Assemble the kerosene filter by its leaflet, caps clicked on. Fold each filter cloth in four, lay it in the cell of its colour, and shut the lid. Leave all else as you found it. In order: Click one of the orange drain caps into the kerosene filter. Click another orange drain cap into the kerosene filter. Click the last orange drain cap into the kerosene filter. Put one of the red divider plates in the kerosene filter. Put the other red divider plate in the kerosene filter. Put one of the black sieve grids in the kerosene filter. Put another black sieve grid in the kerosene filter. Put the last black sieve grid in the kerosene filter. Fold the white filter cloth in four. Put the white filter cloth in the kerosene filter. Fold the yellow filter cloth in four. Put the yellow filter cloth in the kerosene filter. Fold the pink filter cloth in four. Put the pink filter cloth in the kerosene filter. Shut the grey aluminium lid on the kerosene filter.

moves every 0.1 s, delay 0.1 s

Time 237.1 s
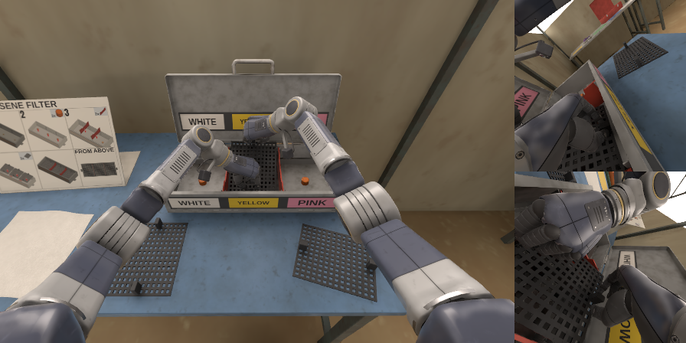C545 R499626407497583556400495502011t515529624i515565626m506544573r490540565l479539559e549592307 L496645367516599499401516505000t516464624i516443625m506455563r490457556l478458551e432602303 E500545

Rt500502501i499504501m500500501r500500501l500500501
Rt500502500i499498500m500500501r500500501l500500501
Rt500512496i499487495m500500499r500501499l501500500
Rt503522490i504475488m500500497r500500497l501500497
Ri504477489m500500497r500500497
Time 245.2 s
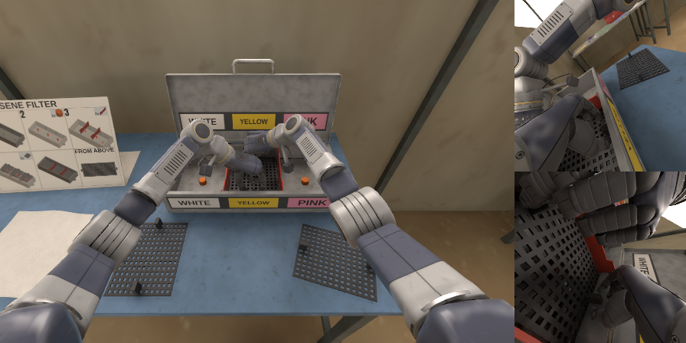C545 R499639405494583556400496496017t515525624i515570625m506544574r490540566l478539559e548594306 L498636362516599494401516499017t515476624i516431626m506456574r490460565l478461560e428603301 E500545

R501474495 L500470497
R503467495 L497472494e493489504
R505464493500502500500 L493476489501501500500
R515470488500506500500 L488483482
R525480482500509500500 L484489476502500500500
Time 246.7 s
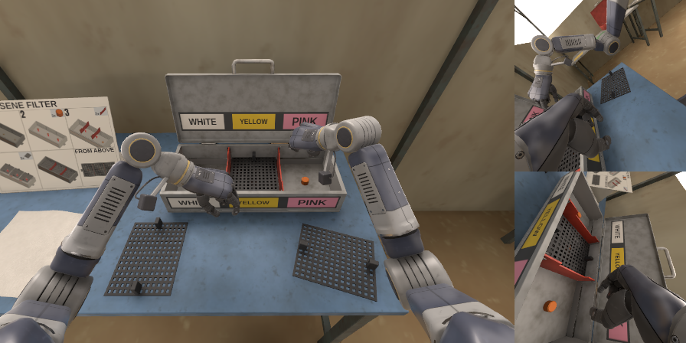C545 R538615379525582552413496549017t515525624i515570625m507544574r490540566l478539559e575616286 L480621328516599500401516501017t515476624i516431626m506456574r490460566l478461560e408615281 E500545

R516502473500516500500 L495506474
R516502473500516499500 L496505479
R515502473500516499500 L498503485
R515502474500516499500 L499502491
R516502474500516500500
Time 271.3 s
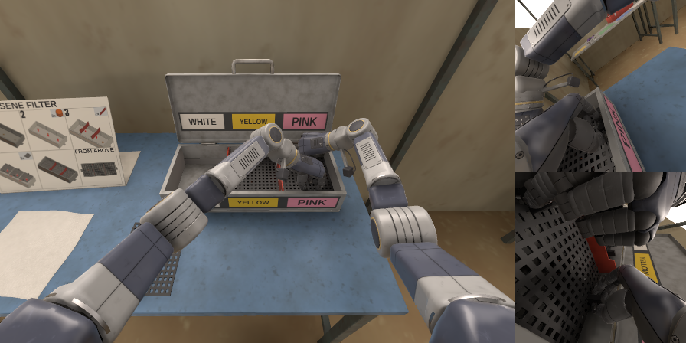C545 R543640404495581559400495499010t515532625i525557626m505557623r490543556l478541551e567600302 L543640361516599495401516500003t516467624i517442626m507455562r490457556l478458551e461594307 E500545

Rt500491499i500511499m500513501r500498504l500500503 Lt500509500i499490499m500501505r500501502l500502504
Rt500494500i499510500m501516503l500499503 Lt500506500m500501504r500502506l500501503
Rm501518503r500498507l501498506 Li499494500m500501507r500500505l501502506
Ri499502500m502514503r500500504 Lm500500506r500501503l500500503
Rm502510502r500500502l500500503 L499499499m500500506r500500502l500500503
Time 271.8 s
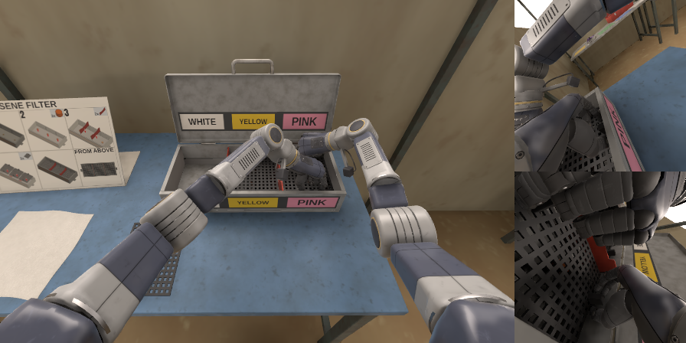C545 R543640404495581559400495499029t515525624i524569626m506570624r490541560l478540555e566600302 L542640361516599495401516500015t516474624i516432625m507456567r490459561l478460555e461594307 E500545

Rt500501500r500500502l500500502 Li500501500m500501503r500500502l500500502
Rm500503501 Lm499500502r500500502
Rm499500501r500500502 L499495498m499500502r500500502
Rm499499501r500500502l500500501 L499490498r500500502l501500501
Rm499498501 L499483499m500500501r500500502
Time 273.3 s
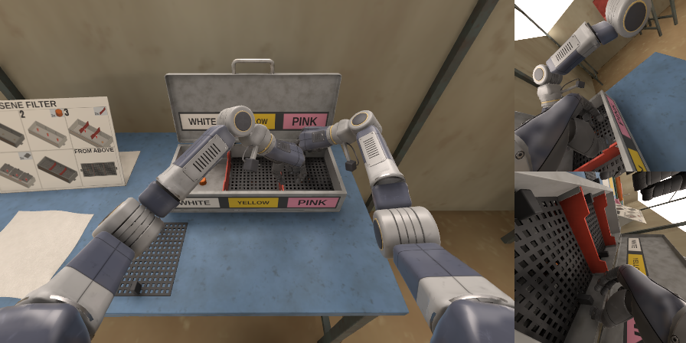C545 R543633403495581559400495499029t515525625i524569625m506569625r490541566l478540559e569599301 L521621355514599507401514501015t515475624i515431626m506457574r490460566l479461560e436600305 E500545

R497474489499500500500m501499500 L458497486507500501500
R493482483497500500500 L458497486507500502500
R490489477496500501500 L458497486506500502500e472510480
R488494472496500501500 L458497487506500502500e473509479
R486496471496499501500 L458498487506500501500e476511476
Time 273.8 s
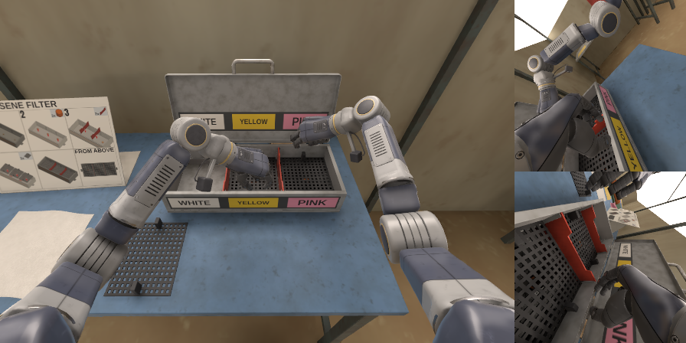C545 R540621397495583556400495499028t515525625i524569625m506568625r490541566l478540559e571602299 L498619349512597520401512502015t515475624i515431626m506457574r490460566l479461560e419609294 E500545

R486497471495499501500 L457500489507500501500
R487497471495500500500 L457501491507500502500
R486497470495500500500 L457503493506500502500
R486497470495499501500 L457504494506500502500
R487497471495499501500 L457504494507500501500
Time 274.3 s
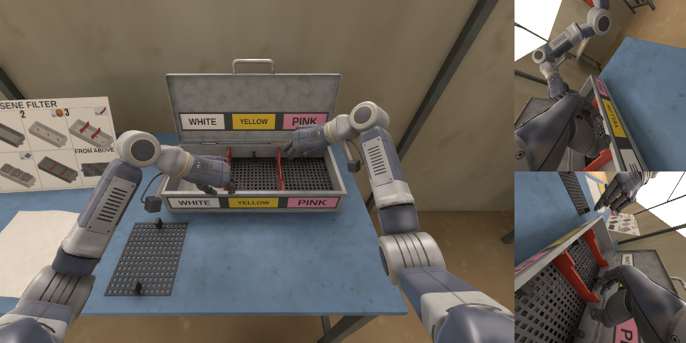C545 R533620381494587549400494499028t515525625i524569625m507568625r490541566l478540559e572611292 L474620345510594533400509503015t515475624i515431626m506457574r490460566l479461560e408616280 E500545

R487497471496500501500 L457504494507500501500
R486497471496500501500 L457504494506500502500e490506476
R487497471495500501500 L457504494506500502500e491504477
R487497471495499501500 L457504494507500502500e494505477
R487497471495499501500 L458505494507499501500
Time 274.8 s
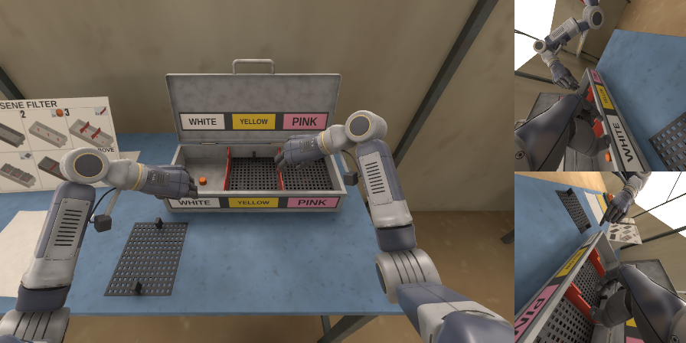C545 R525618365492590542400492499028t515525625i524569625m507568625r490541566l478540559e570617287 L450622343508589545400507504015t515475624i515431626m506457574r490460566l479461560e403621265 E500545

R487497471495500500500 L458505494506499501500
R487497471495500500500 L460506494506500502500
R487497472495499501500 L470514495505500502500
R488497473496499501500 L482523497503500501500
R490497477496500501500 L492527498
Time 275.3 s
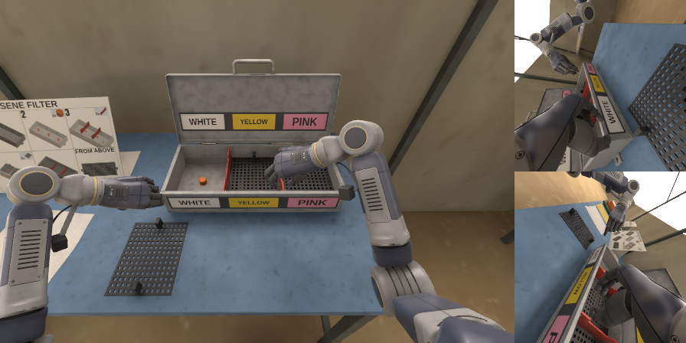C545 R517617350491594534400490499028t515525625i524569625m507568625r490541566l478540559e568621283 L429626341506583555400505504015t515475624i515431626m506457574r490460566l479461560e403624254 E500545

R492498481497500501500 L498525499
R495499487498500500500 L501518500
R497499492 L501511499
R499499496499500500500
L500500499
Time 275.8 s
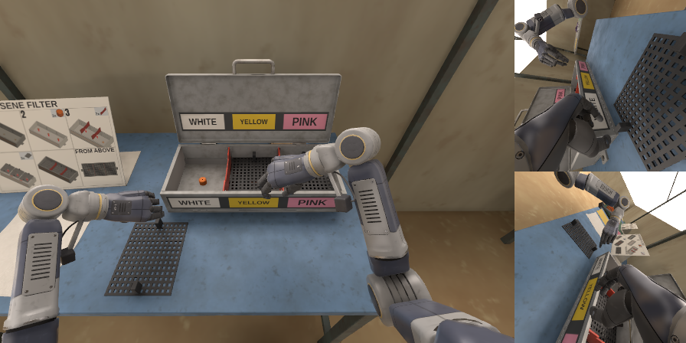C545 R513616341490595529401490500028t515525625i524569625m507568625r490541566l478540559e566623281 L426638341506583556400504504015t515475624i515431626m506457574r490460566l479461560e408628251 E500545

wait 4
L501499499
hold
hold
Rt500499500i500501501
Rt500491501i499511502m499492494
Rt500478502i497524502m498481478
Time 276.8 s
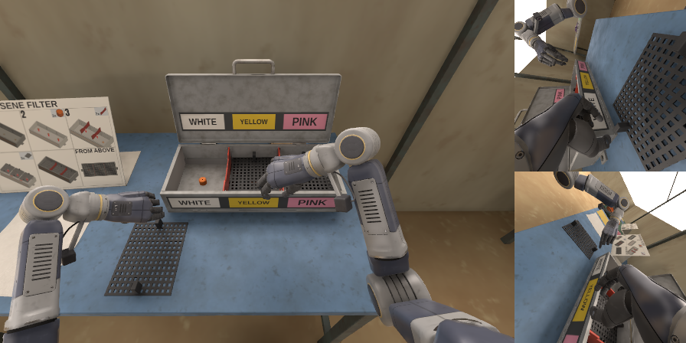C545 R513616341490595529401490500028t515525625i524569626m507568625r490541566l478540559e566623281 L426638341506583556400504504015t515475624i515431626m506457574r490460566l479461560e408628250 E500545

Rt500469499i494528499m499477461
Rt500472497i494525496m502486460
Ri494514496m501495474
hold
Rm500500496
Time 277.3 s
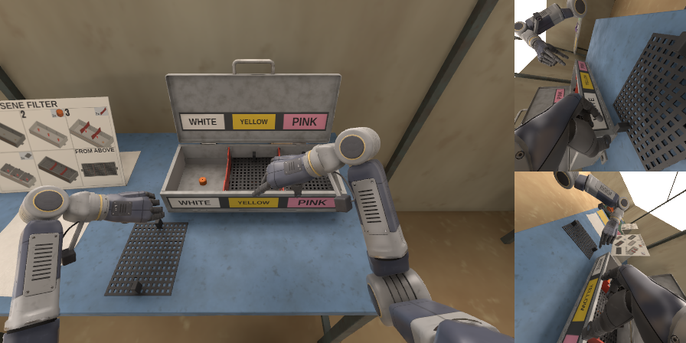C545 R513616341490595529401490500069t515490624i517604624m506544578r490541566l478540559e566623281 L426638341506583556400504504015t515475624i515431626m506457574r490460566l479461560e408628250 E500545

hold
R499500498t500511501i500492502 L501500499
R496500496i500488502 L501501499
R490500492499500501500t500514501i500488501 L501503499
R484501489498500501500t500512500i500489500 L500506499
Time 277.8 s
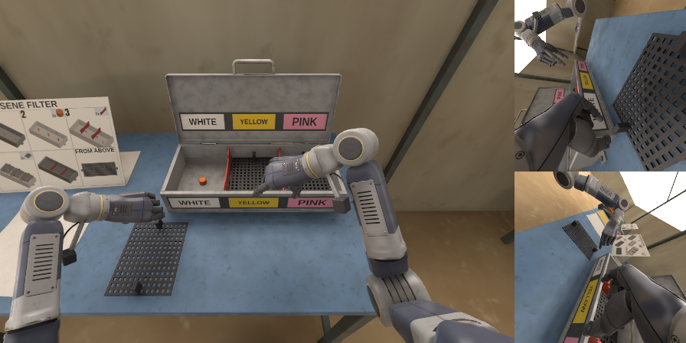C545 R511617340490595528401490500056t515498624i515596626m506544575r490541566l478540559e566623281 L427639341506583556400504504015t515475624i515431626m506457574r490460566l479461560e408628250 E500545

R477502485497499500500t500512500i500489500 L500509499e500501497
R471502481496499501500t500512500i500489500 L500512499
R467503478495500501500t500512500i500489500 L500513499
R465503477495500501500t500510500i500489500 L500513498
R465503477496500501500t500509500i500488500 L500512498
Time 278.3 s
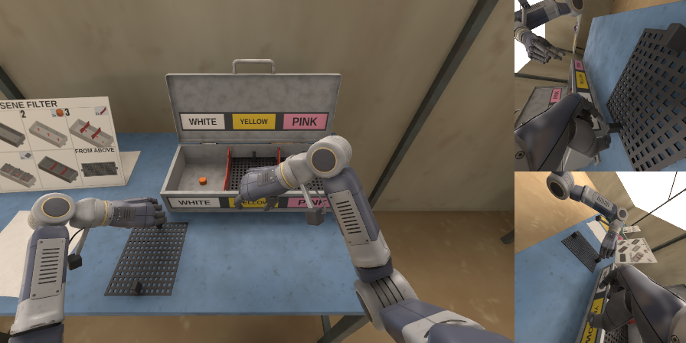C545 R496618331489597521401488500029t515517625i515578626m506544575r490541566l478540559e561625281 L426645341506583556400504504015t515475624i515431626m506457574r490460566l479461560e410629249 E500545

R465503477496500501500t500507500i500494500 L501510499
R465503476495500501500t500503500i500495500 L501507499
R465503477495500501500i500496499 L500504499
R465503477496500501500t501508498i501489498m500500498r500500499l501500499
R465503477496499501500t500501500i499500500m500501500r500499500l501500500 L501500499
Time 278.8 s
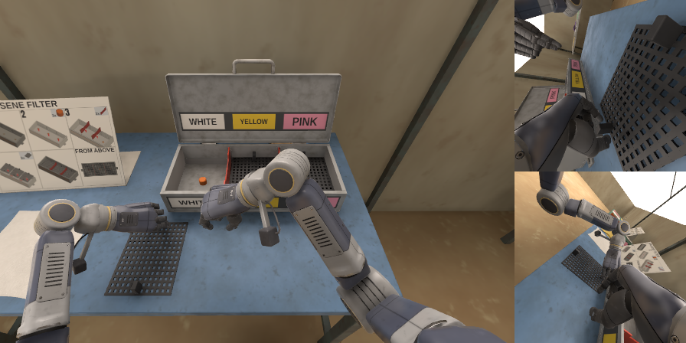C545 R476620319487598513401487501016t515524625i515567625m506543574r490541566l478540559e553625281 L426649341506583556400504504015t515475624i515431626m506457574r490460566l479461560e412631248 E500545

R465503477495499501500m500500501
R465503477495500501500i499505501m500500501r500500501e486496504
R465503477496500501500
R465503477496500502500
R465503477495500502500
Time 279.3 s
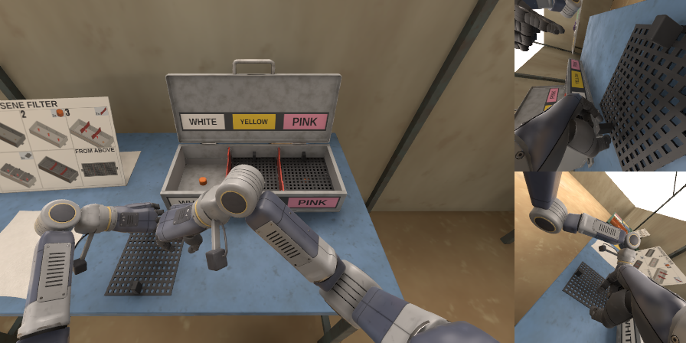C545 R455622307486599504401486501016t515525625i515568626m506544574r490540566l479540559e544623283 L426650341506583556400504504015t515475624i515431626m506457574r490460566l479461560e412631247 E500545

R465503477495500501500
R466505479496500501500
R467508482497500501500
R470516489498500501500
R473525497499500501500
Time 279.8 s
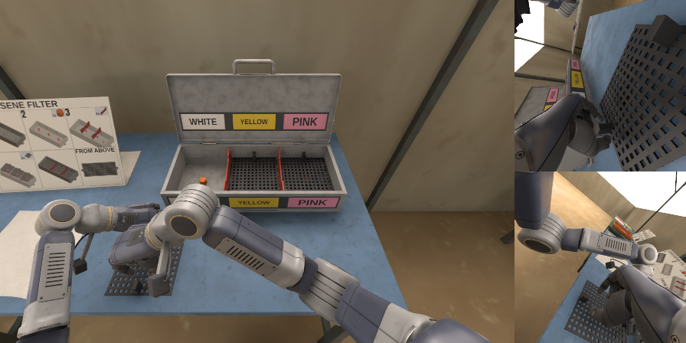C545 R438625297485599496401485503016t515525625i515568626m506544574r490540566l479540559e534621284 L426650341506583556400504504015t515475624i515431626m506457574r490460566l479461560e413631248 E500545

R478532503
R484535504
R490533503
R496529500
R500522499
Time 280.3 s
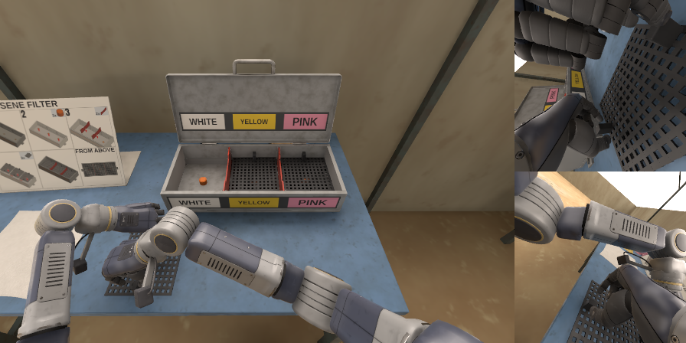C545 R426644298484599495401485503016t515525625i515568626m506544574r490540566l479540559e530622281 L427650341506583556400504504015t515475624i515431626m506457574r490460566l479461560e413631247 E500545

R502514499
R501507500
hold
R501500499
hold
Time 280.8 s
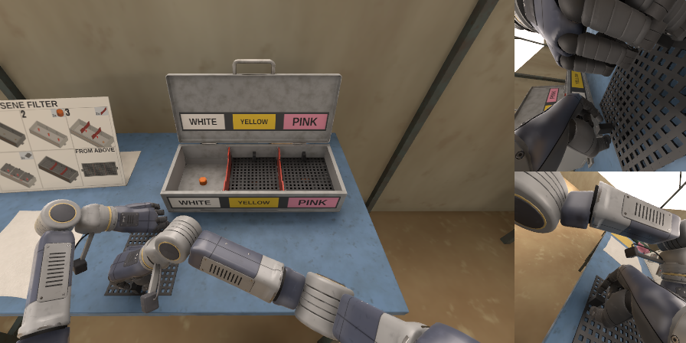C545 R426649298484599495401484503016t515525625i515568626m506544574r490540566l479540559e531624279 L426650341506583556400504504015t515475624i515431626m506457574r490460566l479461560e413631247 E500545

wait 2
Rt500506500i500495500 Lt500497501i500505500
Rt500507500i500494500 Lt500496501i500506500
Ri500494500 Lt500496500i500506500
Rt500505500i501494500 Lt499494500i500506500
Rt500505500i501494500 Lt499494500i500506500
Rt500505500i501494500 Li501506500
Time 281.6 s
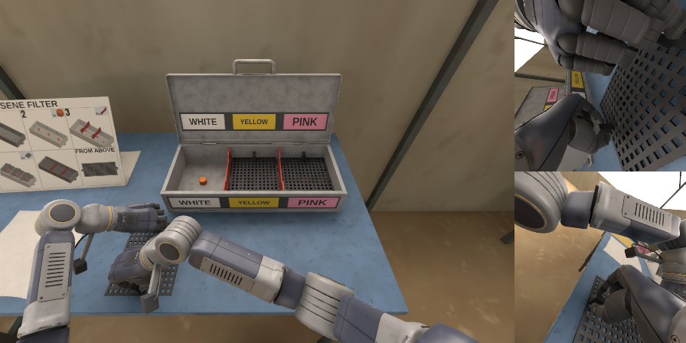C545 R426649298484599495401484503005t515532625i515561626m506544574r490540566l479540559e531624279 L426650341506583556400504504007t515470625i515438626m506457574r490460566l479461560e413631248 E500545

Rt500501500i500495500 Lt500494500i501507500
Rt501510497i502489496m500500499r500500499l500500499 Lt501494498i501506498
Rt502521491i504479490m500500497r500500497l500500497 Lt502484494i503516493m500500498r500500498l500499498
Rt503530487i505473486 Lt503474489i505525488m500500497r500500497l501500497
Rt503528487m500500497r500500497 Lt503471487i505527486m500500497l501500497
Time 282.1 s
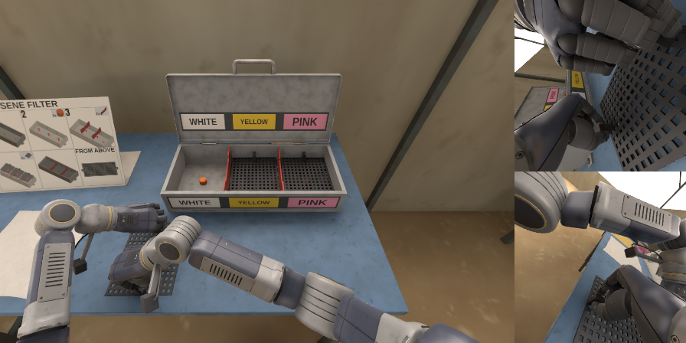C545 R426649298484599496401484503000t515535625i518557626m506544573r490540565l479540558e531624279 L426650341506583556400504504001t515466625i516443626m506457574r490460566l479461559e413631248 E500545

Ri502472486m500500497r500500497l501500498 Lm500500497r500500497l501500497
Rm500500497r500500497l501501498 Lm500500497r500500497
Rt503527488m500500497r500500497l501501498 Li505527486m500500497r500500497l500500498
Rm500500497r500500497l500500498 Lm500500497r500500497l500500498
hold
Rm500500497r500501497l500500498 Lm500500497r500499497l500499498
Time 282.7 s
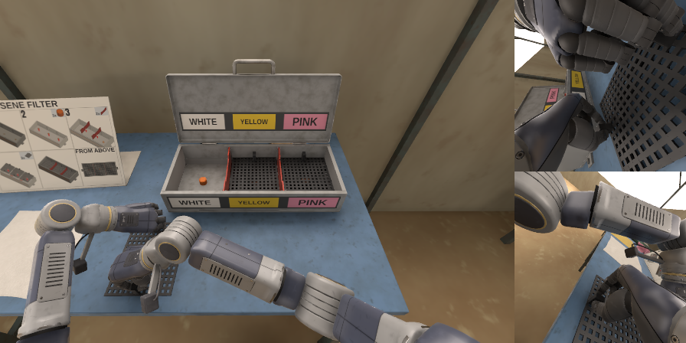C545 R426649298484599495401484503000t516536624i517557626m506544567r491540559l479540554e531624279 L426650341506583556400504504000t515464624i517444626m506456568r491460560l479461554e413631248 E500545

hold
R501496499 L501496499m500500497l500499498
R501492500m500501498r499501499l500501499 L501492499m500499498r499499499
R502486500 L501486500
R502480500 L502481500
R502474501r500502499l500501499 L502474500m500499499r500499499l500499499
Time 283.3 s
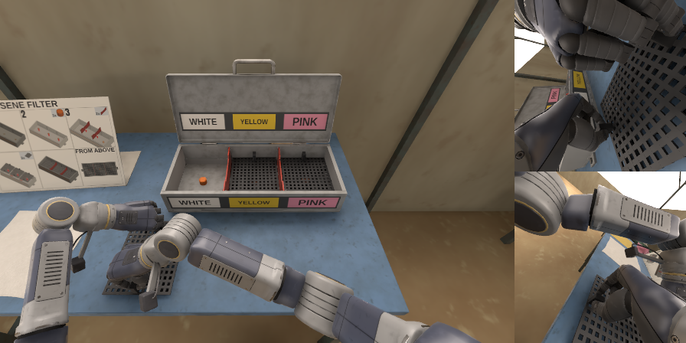C545 R426646298484599495401484503000t516536624i517557626m506545563r490542557l479541552e531623279 L427647341506583556400504504000t515464624i517444626m506455564r490459557l479459552e412630248 E500545

R503469501 L503468500
R503466501 L503466501
R503466501 L503466501e482487511
R504467502 L503467502
R505470505 L504470505
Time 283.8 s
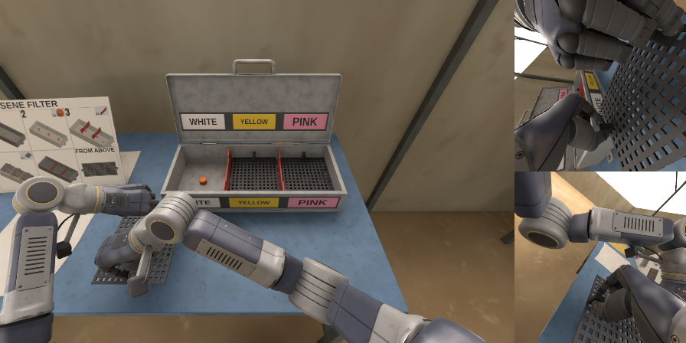C545 R427630299484599496401484503000t516536624i517557626m506545563r490543556l478542551e528618284 L428630342506583556400504504000t515464624i517444626m506454563r490458556l478458551e405625253 E500545

R508480514 L508479514
R511489523 L512489523
R513495529 L514495529
R515497531 L514496530
R515496530e508491511 L514496530
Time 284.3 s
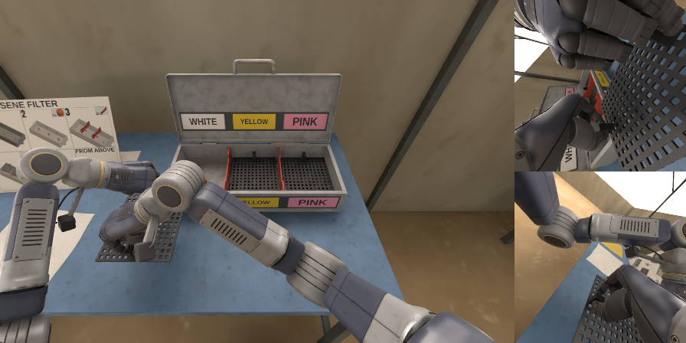C545 R432621308484599495401484503000t516536624i517557626m506545563r490543556l478542551e528614289 L432621352506583555400504504000t515464624i517444626m506454563r490458556l478458551e400618264 E500545

R514496529 L514496529
R514497530 L514496529
R514497530t504527488i504472486 L514497529t504473488r500499500
R514497530 L514497530
R513498531 L513497530e505483525
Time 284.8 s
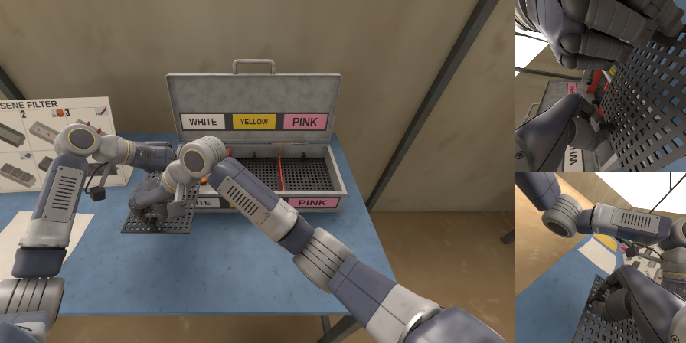C545 R439619325484599495401484503000t516536624i517557626m506545563r490543556l478542551e532610294 L440620369506583555400504504000t515464624i517444626m506454563r490458556l478458551e401611278 E500545

R513499531 L513498530e506483525
R512499531 L512500530e510483525
R512499531 L511500530e513483525
R512499531 L511499530e514482525
R512500531 L512499530e517481525
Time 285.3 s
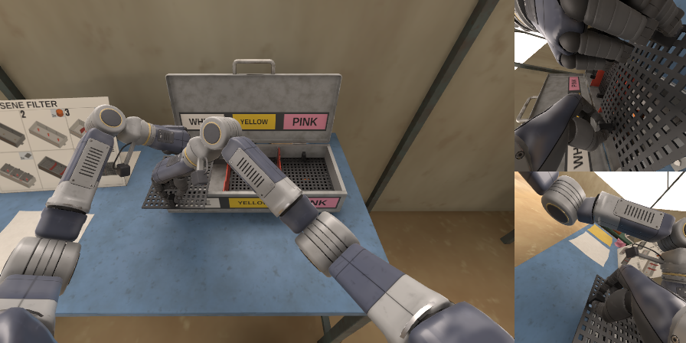C545 R446619342484599495401484502000t516536624i516557626m506545563r490543556l478542551e532603299 L446620386506583555400504504000t515464624i517444626m506454563r490457556l478458551e406602291 E500545

R511500531 L512500530e520479525
R511500530 L511500529e522477525
R511501527 L510501526e523477523
R508505519 L507505518
R505508510501500500500 L504509509
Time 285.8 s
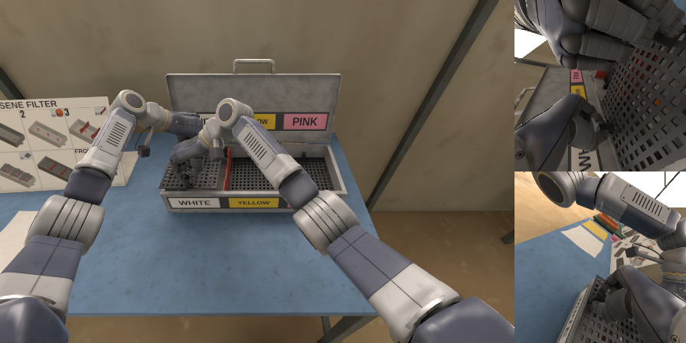C545 R452620359484599495401484503000t516536624i516557626m506545563r490543556l478542551e531592304 L453620403506583555400504504000t515464624i517444626m506454563r490457556l478458551e417590304 E500545

R502508503 L502508502
R501506500 L501506498
hold
hold
R502499499
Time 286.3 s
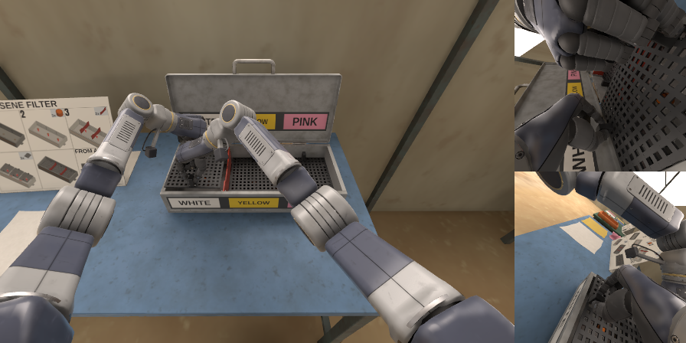C545 R453624362484599495401484502000t516536624i516557626m506545563r490543556l478542551e530591304 L454624406506583556400504504000t515464624i517444626m506454563r490457556l478458551e421589306 E500545

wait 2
R502500498 L500499497
L500500496
R503501497 L501500495
R503501496500499500500 L501501495
R502503497 L501503496500499500500
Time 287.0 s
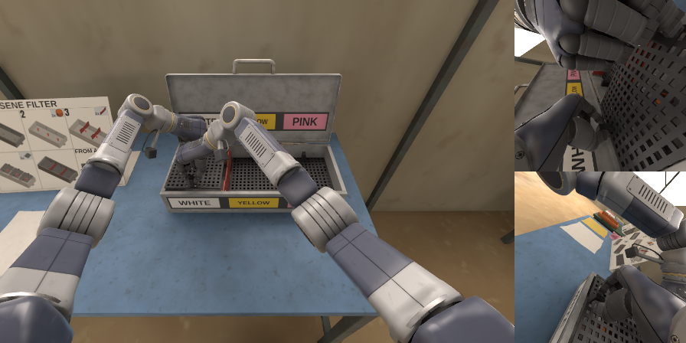C545 R453624362484599496401484502000t516536624i517557626m506545563r490543556l478542551e530592304 L454624405506583556400504504000t515464624i517444626m506454563r490457556l478458551e420590305 E500545

R501504498 L500505497
R501506498 L501505497
R502506499 L501505498
R502506499 L501505498
R501505498 L501505497t505473488i505528486
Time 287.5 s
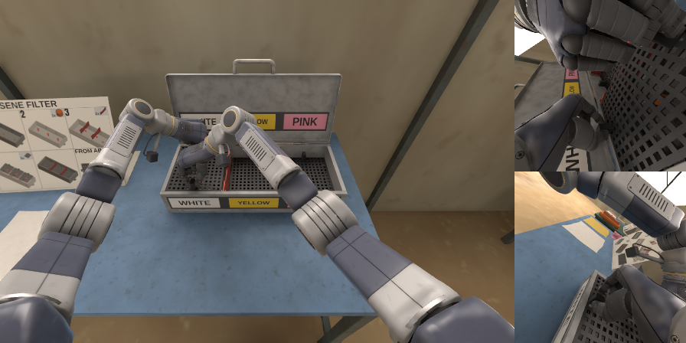C545 R454628361484599495401484501000t516536624i516557626m506545563r490543556l478542551e530593303 L454627405506583556400504503000t515464624i517444626m506454563r490457556l478458551e420592304 E500545

R501504498 L501504497
R501503499 L501503498
R502502499
L501500498
hold
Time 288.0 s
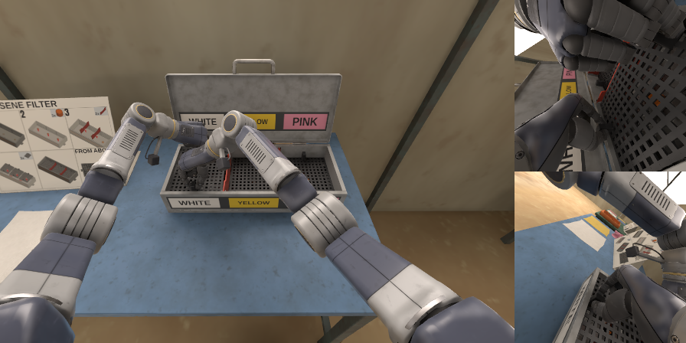C545 R453630361484599495401484501000t516536624i516557626m506545563r490543556l478542551e530594303 L454630405506583556400504504000t515464624i516444626m506454563r490457556l478458551e421593304 E500545

R501499498
hold
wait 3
L501499497
R502498498
L501499497
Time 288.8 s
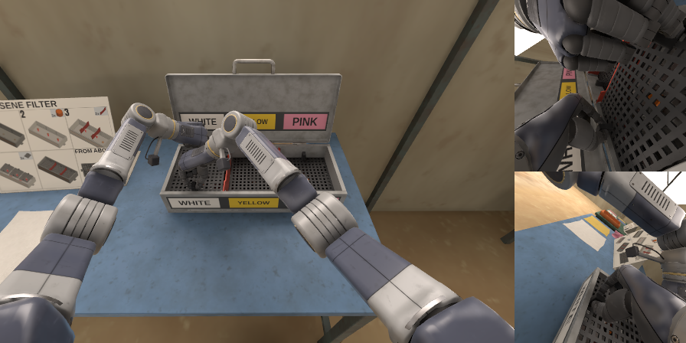C545 R453630361484599495401484501000t516536624i516557626m506545563r490543556l478542551e530594303 L454630405506583556400504504000t515464624i516444626m506454563r490457556l478458551e420593304 E500545

L501498497
hold
hold
R502500499 L501500497
L501501498
R501502499 L501502498
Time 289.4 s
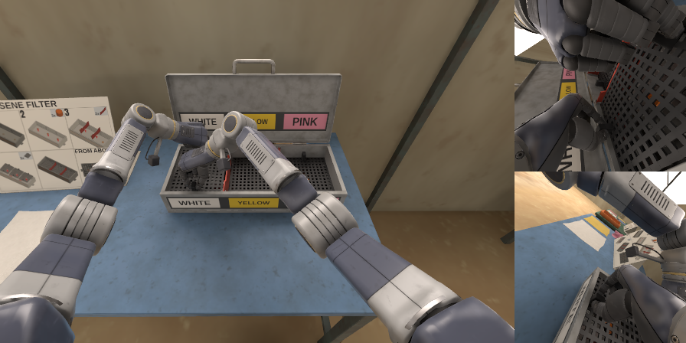C545 R454631361484599495401484501000t516536624i516557626m506545563r490543556l478542551e530595303 L454630405506583556400504503000t515464624i516444626m506454563r490457556l478458551e420593304 E500545

R501504500 L501504499500501500500
R501506500500501500500 L501507499
R501507500 L501507498
R501508499 L501508498
R501508498 L501509498
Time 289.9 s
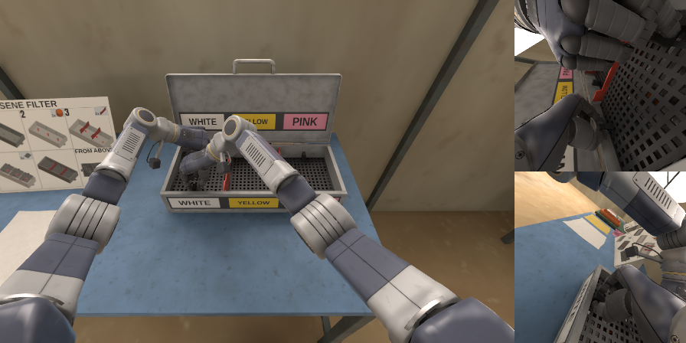C545 R454634361484599495401484502000t516536624i516557626m506545563r490543556l478542551e530595303 L454634405506583556400505504000t515464624i516444626m506454563r490457556l478458551e422593304 E500545

R501508498 L502509497
R501508499 L502508497
R501507499 L501506498
R501505499 L501505498
R501503499 L501503498
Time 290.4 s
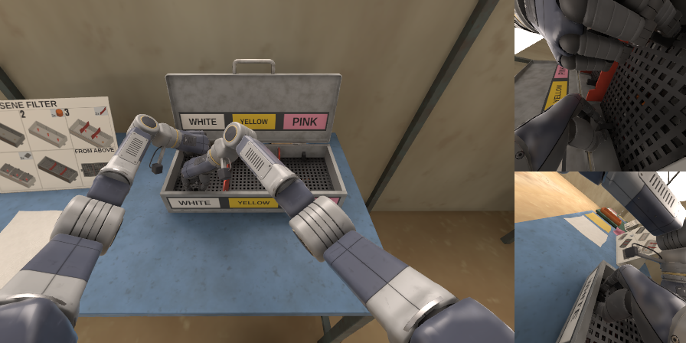C545 R453639361484599495401484502000t516536624i516557626m506545563r490543556l478542551e529596302 L454639405506583556400505504000t515464624i516444626m506454563r490457556l478458551e423594304 E500545

L501501497
hold
hold
R502500499t503521492i504478490 Lt504479492i504522490
Rt501507498i501492498 L501499498t501493498i501508498
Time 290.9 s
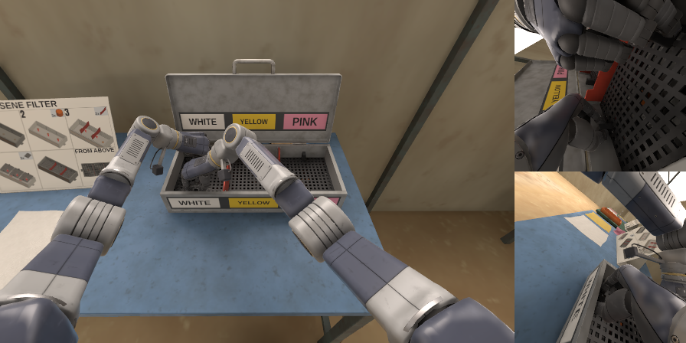C545 R453640361484599495401484502000t516536624i516557626m506545563r490543556l478542551e529596302 L454640405506583556400505504000t515464624i516444626m506454563r490457556l478458551e424594304 E500545

Rt500499500i500501500 Lt500501500i500499500
Rt500498500i500502500 Lt500502500i499498500
R501499498t500497500i500503500 Lt500503499i499497499
Rt500496500i500504500 Lt500503499i499496499
Rt500489500i500511500m500499505r500498504l500498504 Lt500511500i499488499m500502504r500501502l500501503
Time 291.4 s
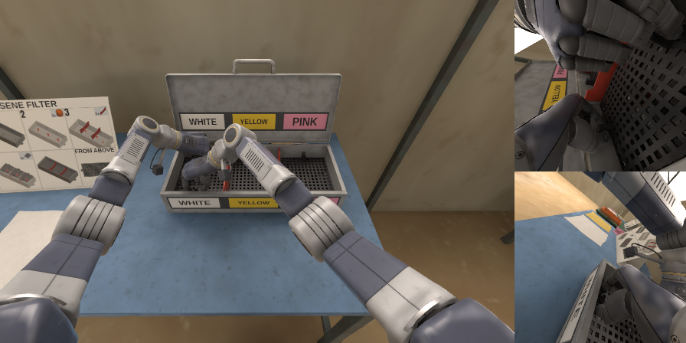C545 R453640362484599495401484502005t516533624i516560626m506545563r490543556l478542551e529596302 L454640405506583556400505504005t515468624i516441625m506454563r490457556l478458551e424594305 E500545

Rt500487500i499514500m500499504l500499503 Lt500513500i499486500m500501504r500502506
Rm500499508r500498507l501498506 L501499498m500500505r500501504l501502506
Rm500500506r500500504l500500503 Lt500505500m500500503l500501503
Rm500500506r500500504l500500503 Lm500500506r500500502
Rl500500502 Ll500500502
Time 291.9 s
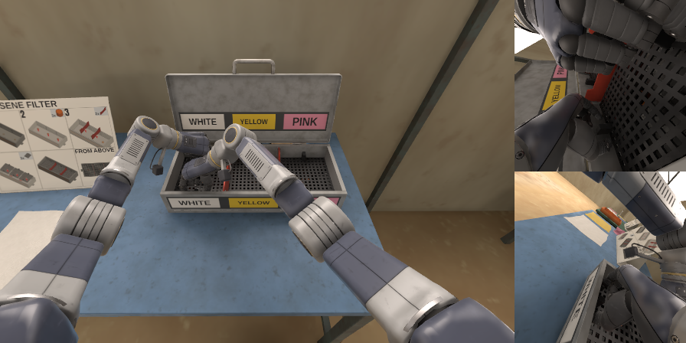C545 R453640362484599495401484502024t515520624i515575626m506543572r490541563l478540556e529596302 L454640405506583556400505504024t515481624i515426625m506456569r490459561l478461556e424594304 E500545

Rr500500502 Lm500500502r500500502
Lm500500502r500500502
Rr500499501l500500501 Lr500500502l501500502
R502495499r500499501 Lr500500502
R502490498l501499501 Lm500500501
R501483498 Lr500501501
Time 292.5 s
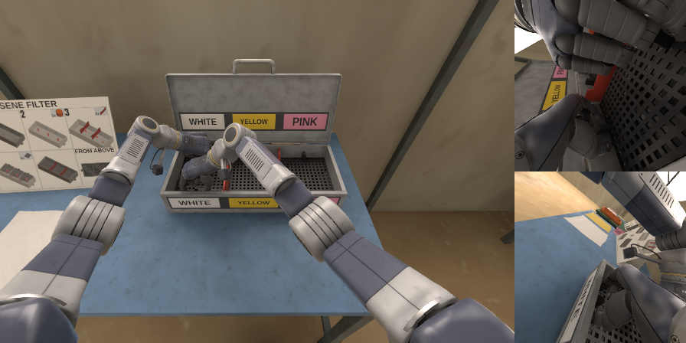C545 R453639362484599495401484502025t515519624i515575626m506543574r490540565l478540559e529596302 L454640405506583556400505504025t515481624i515426625m506456574r490459565l479461559e424594304 E500545

R501476498 Lr500501501
R503468498 L501495497
R506465496500501500500 L501491497
R517472492500504499500 L501485496
R529483487500506499500e529520498 L501477496
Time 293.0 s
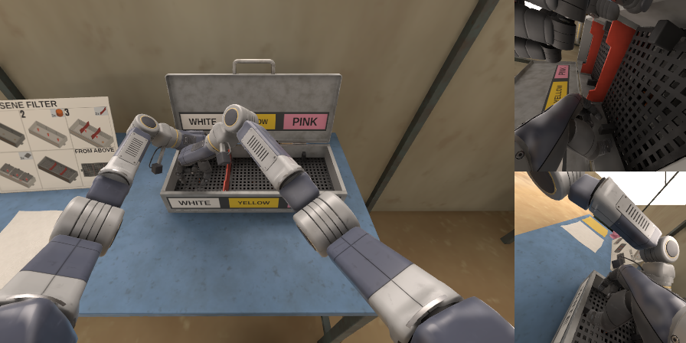C545 R455624361484599496401484504025t515519624i515575626m506543574r490540566l479539559e531594303 L454638405506583556400505504025t515481624i515426625m506456574r490460566l479461559e423595304 E500545

R537491484500508499500 L501470495
R540493483499509498500 L501465493500499500500e489492501
R540494483499510498500 L498469487498497500500e485496495
R539494483500509498500 L495477481496495499500e483502491
R539494482500509498500 L492486474494492498500
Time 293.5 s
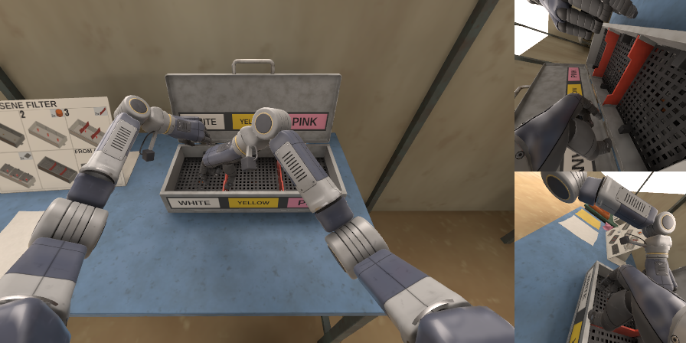C545 R475619352487599498403487520025t515519624i515575626m506543574r490540566l479539559e547608298 L452622401504584554400505501025t515481624i515426625m506456574r490460566l479461559e416593302 E500545

R540495483499509497500 L490491469492490497500
R541497487499509497500 L489494467492489497500
R542498492499509498500 L489495468492489497500
R543500495499508498500 L490495468491490497500
R543502497500508498500 L490495468491490497500
